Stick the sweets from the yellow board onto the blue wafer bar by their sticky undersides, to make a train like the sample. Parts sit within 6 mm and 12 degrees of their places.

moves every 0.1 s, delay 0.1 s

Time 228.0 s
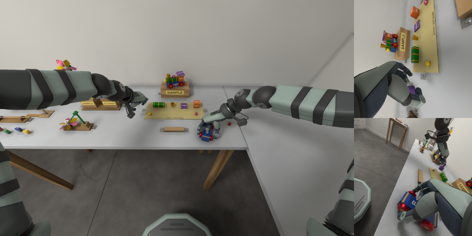C547 R532613330489594467405500531038t512504605i513572605m506537562r492534555e596541283 L455607365474594522436500423022t514485590i513436591m505463562r492466555e421527281 E500547

Rt500503500i500495500
Rt500503500i500495500
Rt500503500i500495500
Rt501503500i500495500
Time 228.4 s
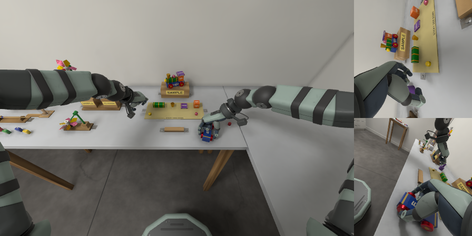C547 R532613330489594467405500531032t512507605i513566605m506537562r492534555e596541283 L455607365474594522436500423022t514485590i513436591m505463562r492466555e421527281 E500547

Rt501501500i500498500
Rt501507500i501493499m500500499r500500499
Rt500513499i501488498m500500497r500500497
Rt501516498i502485497
Rm500500497r500500498
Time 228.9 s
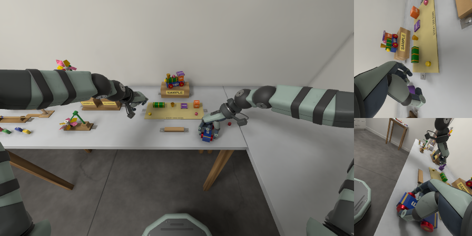C547 R532613330489594467405500531030t512508605i513564605m506537560r492534553e596541283 L455607365474594522436500423022t514485590i513436591m505463562r492466555e421527281 E500547

Rt501517498i502483497m500500497r500500498
Rr500500498
Rm500500497r500500498
Rr500500498
Rm500500498r500501498
Rm500500498r500501498
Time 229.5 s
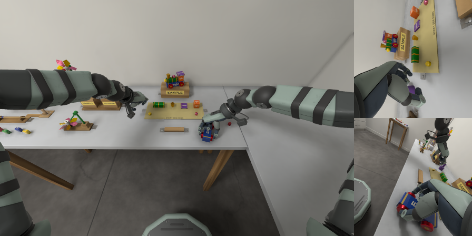C547 R532613330489594467405500531029t512509605i513564605m506537555r492534550e596541283 L455607365474594522436500423022t514485590i513436591m505463562r492466555e421527281 E500547

Rr500501498
Rm500501498
Rr500501499
Rr500501499
Rr500501499
hold
Rt501514498i501486497
Rt500506500i500494499
Rt500499500i500501500
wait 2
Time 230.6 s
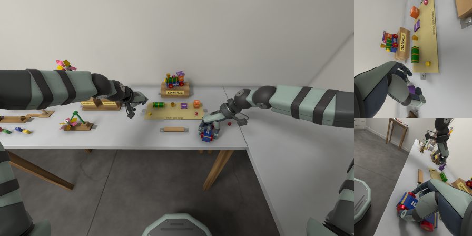C547 R532613330489594467405500531032t512507605i513565605m506538552r492536547e596541283 L455607365474594522436500423022t514485590i513436591m505463562r492466555e421527281 E500547

Rt500499500i500501500
Rt500498500i500502500
Rt500494500i500508500m500499502r500499502
Ri500509500m500499505r500498505
Rt500497500m500498506r500498505
Rt501501500m500499506r500499505
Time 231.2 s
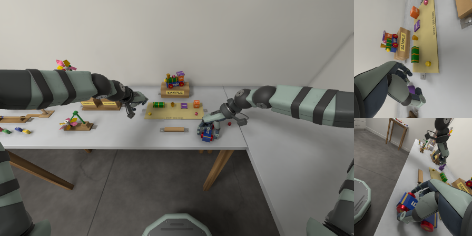C547 R532613330489594467405500531041t512502605i513574606m506537556r492534550e596541283 L455607365474594522436500423022t514485590i513436591m505463562r492466555e421527281 E500547

R502496504m500500505r500500504
R504493510t500502500r500500503
R506495513499499500500r500500502
R506499514498498501500
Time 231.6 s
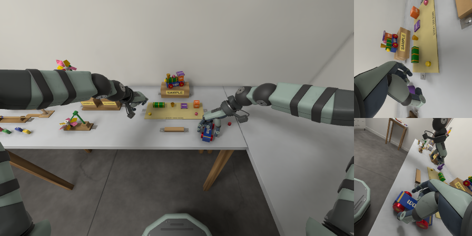C547 R533612333489594467405500531040t513503605i513575606m506536562r492534555e596541283 L455607365474594522436500423022t514485590i513436591m505463562r492466555e421527281 E500547

R505501511498498501500m500500501
R503501507
R501501502499500500500
hold
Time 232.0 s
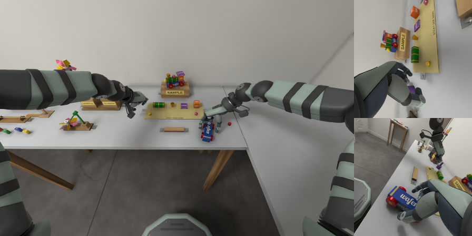C547 R535612337489593465404500529040t512504605i513575606m506536562r492534555e593542286 L455607365474594522436500423022t514485590i513436591m505463562r492466555e421527281 E500547

R500499499
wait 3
R500500499t500502500i500498500
R500501499t500504500i500496500
Rt500504500i500496500
Rt500504500i500496500
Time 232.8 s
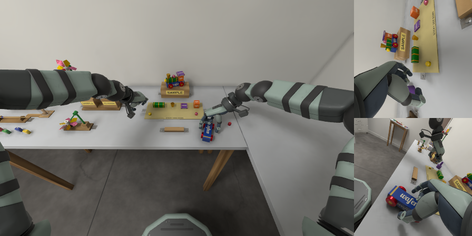C547 R535613337489593464404500529037t513505605i513573605m506536563r492534555e593543287 L455607365474594522436500423022t514485590i513436591m505463562r492466555e421527281 E500547

Rt500503500i500496500
Rt500503500i500495500
Rt500504500i499495500
Rt500504500i499495500
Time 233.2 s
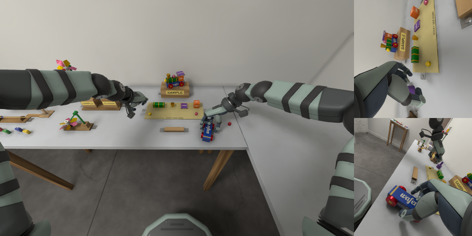C547 R535613337489593464404500529031t512509605i513568606m506536563r492534555e593543287 L455607365474594522436500423022t514485590i513436591m505463562r492466555e421527281 E500547

Rt500504500i500495500
Rt500504500i500494500
Rt500504500i500494500
Rt500504500i500494500
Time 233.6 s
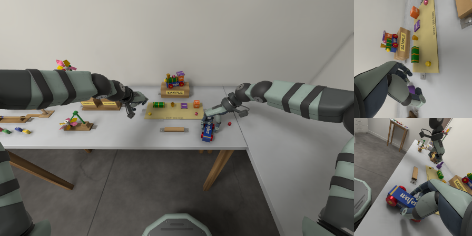C547 R535613337489593464404500529023t513514605i512562606m506536562r492534555e593543287 L455607365474594522436500423022t514485590i513436591m505463562r492466555e421527281 E500547

Rt500504500i500494500
Rt500501500i500498500
R500500499t500506499i501493498m500500499
Rt501513497i502487496m500500497r500500498
Rt501516496i502484495
Rm500500497r500500497
Rt501516496i503484495m500500497
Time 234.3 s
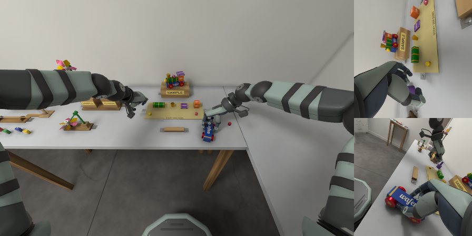C547 R535613337489593464404500529016t513518604i512556605m506536560r492534554e593543287 L455607365474594522436500423022t514485590i513436591m505463562r492466555e421527281 E500547

Rr500500498
Rm500500497r500500498
R500495499
R499491499m500500497r500500498
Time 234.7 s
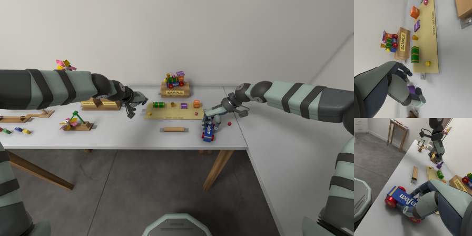C547 R535613337489593464404500529016t513518604i513556605m506536557r492534551e593543287 L455607365474594522436500423022t514485590i513436591m505463562r492466555e421527281 E500547

R499484499
R497481499r500501498
R494482499500506500500m500501499r500501498
R490486500500513500500
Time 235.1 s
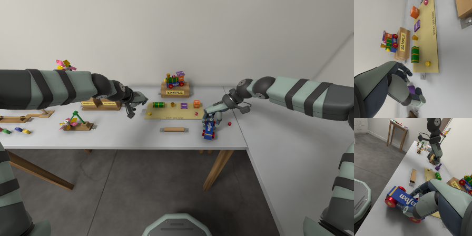C547 R535608337489593464404500529016t513518604i513556605m506536554r492534549e593541285 L455607365474594522436500423022t514485590i513436591m505463562r492466555e421527281 E500547

R487490500500517500500
R484492501501518500500m500501499r500501499
R484494501501518500500
R485495500500518500500
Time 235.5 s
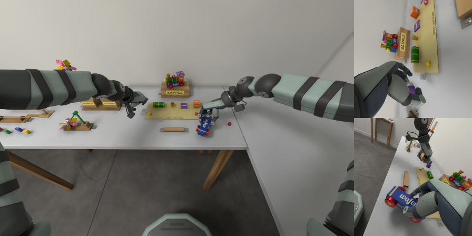C547 R529603338481593468413500550016t513518604i513556605m506538553r492535547e595539282 L455607365474594522436500423022t514485590i513436591m505463562r492466555e421527281 E500547

R485496500500519501500
R484497500500519501500e502501498
R484497500500519500500e499500500
R484497500500519500500e495496501
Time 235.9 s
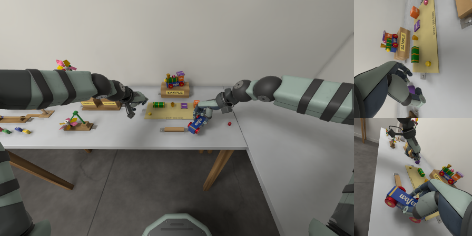C547 R523601338473593474430499572017t513518604i513556605m506538553r492536547e597538280 L455606365474594522436500423022t514485590i513436591m505463562r492466555e421527281 E500547

R484497500501518500500
R484498500501518500500
R484498500500519500500t503515496
R484499500500519500500
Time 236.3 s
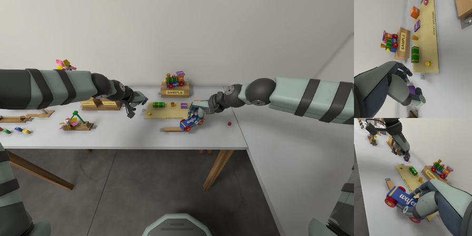C547 R516601339467593483452499588017t513518604i513556605m506538553r492536547e594535280 L455606365474594522436500423022t514485590i513436591m505463562r492466555e421527281 E500547

R485499500500519500500
R486500500500518500500
R485502499500517500500
R484503500500516501500
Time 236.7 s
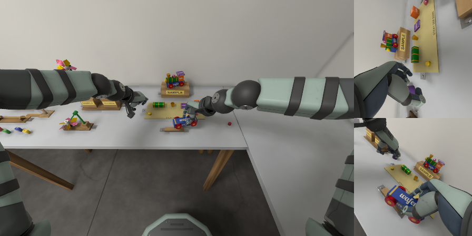C547 R509601340464593492478500598017t514518604i513556605m506538553r492536547e586530282 L455606365474594522436500423022t514485590i513436591m505463562r492466555e421527281 E500547

R487503500500513501500
R492502499500509500500
R496501499500505500500t500515497
R498500499500503500500
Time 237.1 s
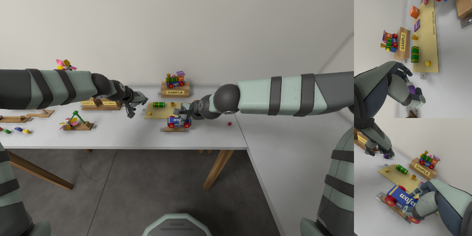C547 R504602340462593499497500600017t514518604i513556605m506538553r492536547e577527284 L455606365474594522436500423022t514485590i513436591m505463562r492466555e421527281 E500547

hold
hold
hold
hold
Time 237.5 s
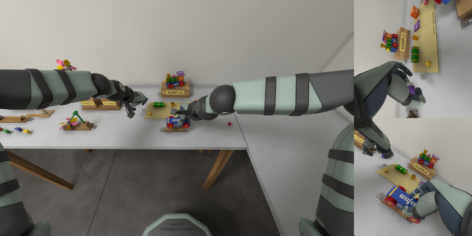C547 R503602341462593500500500600017t513518604i513556605m506538553r492536547e575527284 L455606365474594522436500423022t514485590i513436591m505463562r492466555e421527281 E500547

hold
hold
hold
R501499499
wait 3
R495506499
R490513499
R489515499 L500500499
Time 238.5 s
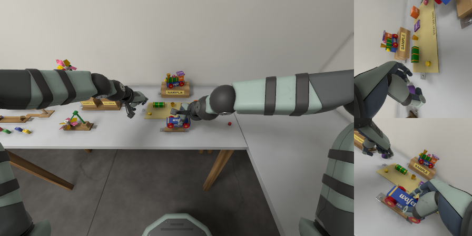C547 R503603341462593500500500600017t513518604i513556605m506538553r492536547e574527285 L455606365474594522436500423022t514485590i513436591m505463562r492466555e421527281 E500547

R492511499
R496508499
R498505499
R500504499
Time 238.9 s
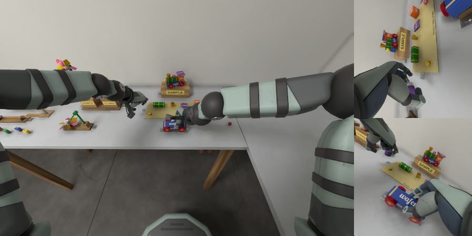C547 R499609340462593500500500600017t513518604i513556605m506538553r492536547e571529288 L455607365474594522436500423022t514485590i513436591m505463562r492466555e421527281 E500547

R500504499
hold
hold
hold
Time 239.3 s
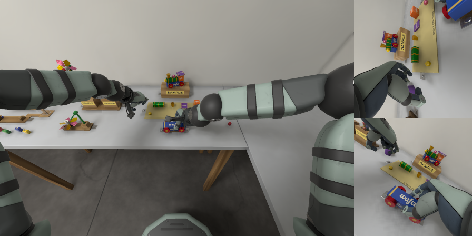C547 R499610341462593500500499600017t513518604i513556605m506538553r492536547e570530289 L455606365474594522436500423022t514485590i513436591m505463562r492466555e421527281 E500547

R500502499t501508499i501492498
Rt500501500i500500501
Rt500499500i500501500
hold
Rt500499500i500500499
Ri500501500
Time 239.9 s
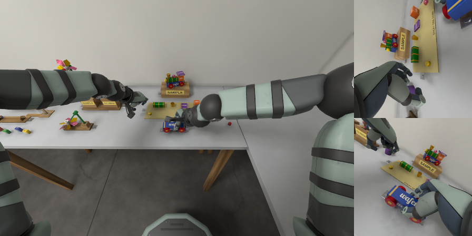C547 R499610341462593500500500600020t514516604i513558606m506538553r492536547e570530289 L455607365474594522436500423022t514485590i513436591m505463562r492466555e421527281 E500547

Rt500496500i500505500
Rt500494500i500509500m500499504r500499504
Rt500496500i500507500m500500505r500498505
R501499499t499499500m500500505r500498506
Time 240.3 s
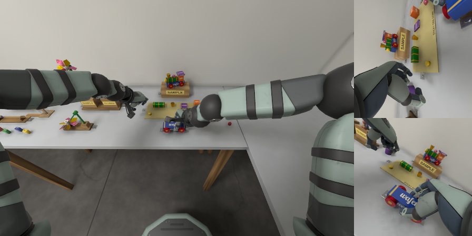C547 R499611340462593500500500600027t513511605i513565605m506537555r492535549e570530289 L455607365474594522436500423022t514485590i513436591m505463562r492466555e421527281 E500547

Rt499502500i499500500m500500505r500499505
hold
R500496499t500501500m500499504
R500489499e503499498
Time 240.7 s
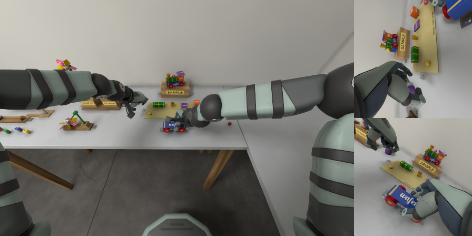C547 R499611340462593500500500600027t513512605i512566605m506537560r492533555e570530289 L455607365474594522436500423022t514485590i513436591m505463562r492466555e421527281 E500547

R500481502500500501500
R499474507500500502500
R497476518500500506500
R494484533500500512500
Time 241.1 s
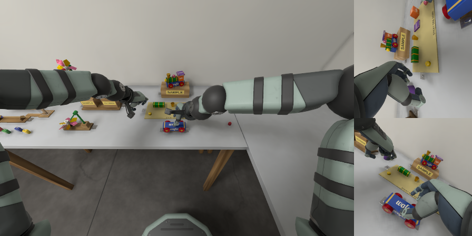C547 R498602343460592500500500600026t513512605i512566605m506537562r492534555e571528287 L455606365474594522436500423022t514485590i513436591m505463562r492466555e421527281 E500547

R492495544500500516500
R491500550500500517500
R491503548500500517500
R491505544501500516500
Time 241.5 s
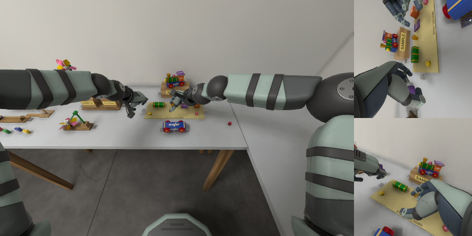C547 R494600362441581500500500600026t513512605i512566605m506537562r492534555e574537292 L455607365474594522436500423022t514485590i513436591m505463562r492466555e421527281 E500547

R493506536501500514500
R495507526501500510500
R497506517501500506500
R498504510500500504500
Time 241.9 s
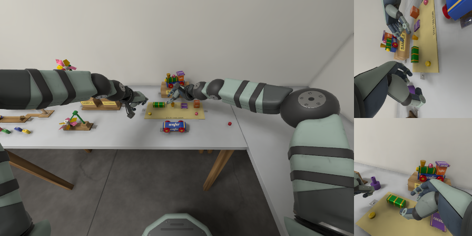C547 R491602376428569500500500600026t513512605i512566605m506537562r492534555e572549299 L455606365474594522436500423022t514485590i513436591m505463562r492466555e421527281 E500547

R499502505
hold
R500499499
hold
hold
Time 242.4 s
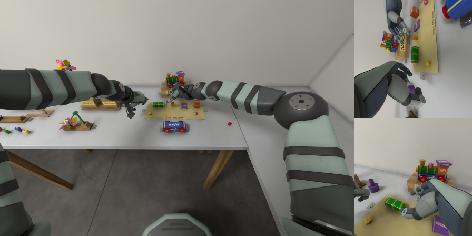C547 R490603379426567500500500600026t513512605i512566605m506537562r492534555e570552301 L455606365474594522436500423022t514485590i513436591m505463562r492466555e421527281 E500547

hold
R492506499t500503500i500497500
R483513499t500505500i501495500m500500499
R480517499t500501500i500499500m499500500
R484514500t500503500i500497500
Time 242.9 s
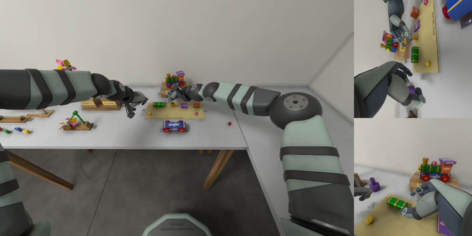C547 R487606379426567500500500600023t513515605i512563605m506537562r492534555e567554302 L455606365474594522436500423022t514485590i513436591m505463562r492466555e421527281 E500547

R490511499t499500500i500501500
R495507499501500501500t499500500
R498506499t500499500i500501500
R500506499
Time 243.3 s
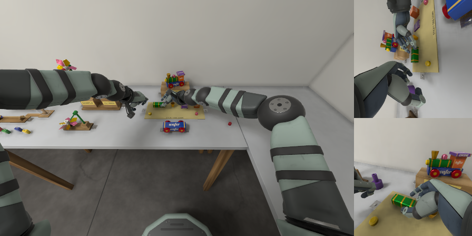C547 R482611379426567500500500600021t512516605i513563605m505536562r492534555e564557304 L455606365474594522436500423022t514485590i513436591m505463562r492466555e421527281 E500547

hold
hold
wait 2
Rt500502500i500498500 Lt500499500i500501500
Rt500505500i500495500 Lt500496500i500505500
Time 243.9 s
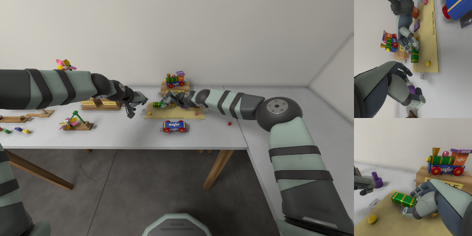C547 R482613379425567500499499600022t512515605i513563605m505536562r492534555e563558304 L455606365474594522436500423022t514485590i513436591m505463562r492466555e421527281 E500547

Rt500505500i500495500
Rt500505500i500495500 Li500504500
Rt500505500i500495500 Lt500499500i500501500
Rt500505500i500495500 Lt500497499i500504499m500500498r500500499
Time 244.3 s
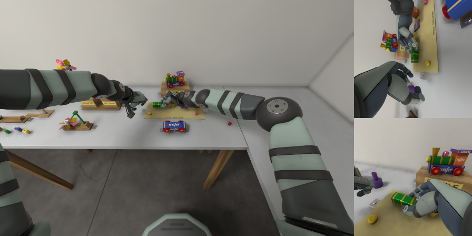C547 R482613379425567500499499600014t513521605i513558606m505536562r492534555e563558304 L455606365474594522436500423016t514481590i514441591m505463562r492466555e421527281 E500547

Rt500504500i500494500 Lt501500500i500501500m500500501r500500501
Rt500500499i500498500 Li500501500m500500501r500500501
Rt501506498i501492498m500500499 Lt500500501i500499501
Rt501512496i502487495m501500497r500500498
Rt501516495i502484494
R500496498t501515496m500500497r500500497
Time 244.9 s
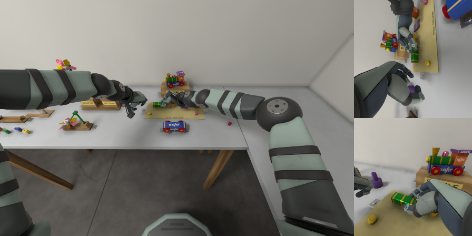C547 R482613379425567500499499600009t513524604i513555606m505537561r492534555e563558304 L455606365474594522436500423014t514480591i514442592m505463563r492466556e421527281 E500547

R501491498i502485495m500500497
R501485498500500500500r500500498
R502481496m500500497r500500498
R507479485r500500498e515488494
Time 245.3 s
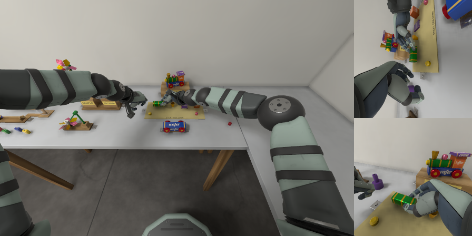C547 R482610379426567500499499600008t513524604i513554605m505537557r492534552e564556304 L455606365474594522436500423014t514479591i514442592m505463563r492466556e421527281 E500547

R514478473 L502499499
R520481463m500500498r500501498 L514501499
R522485458 L525504499
R524489455 L527505499
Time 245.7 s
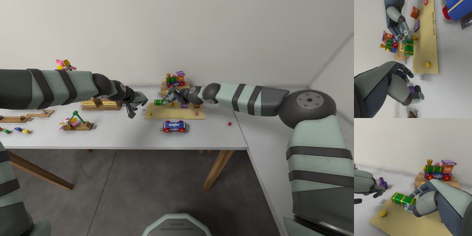C547 R486602369425567500500499600008t513524604i513554605m505537555r492534549e574549299 L457607365474594522436500423014t514479591i514442592m505463563r492466556e423527282 E500547

R523491455m500501498r500501499 L523504499
R521494457 L515502499501500500500
R519496461 L509501499
R515498469
